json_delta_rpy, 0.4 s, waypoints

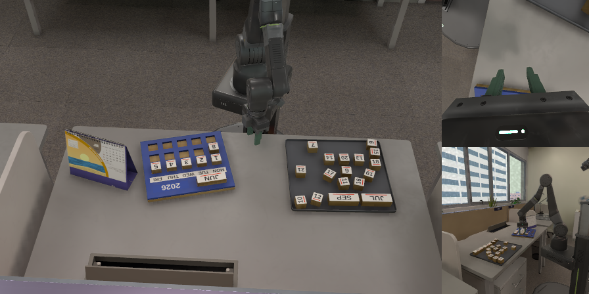R 399 139 86, 0 -1 -100, 66 75 0, 42. Base. Camera 1607 509 1448, -61 -25 -75, -39 92 1

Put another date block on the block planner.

{"arm": {"position": {"x": -67.4, "y": 137.3, "z": -0.6}, "rotation": {"roll": 0.5, "pitch": 0.1, "yaw": 20.2}}, "base": {"forward": -0.1, "left": 0.1, "turn_left": 0.0}}
